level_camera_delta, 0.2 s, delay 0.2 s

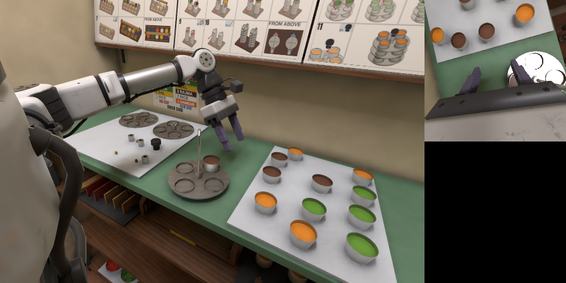R 75 267 498, 45 85 -28, -53 0 -85, 66. Camera 364, 2 48 88, 100 -5 0

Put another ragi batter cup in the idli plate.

R598503513500469500500
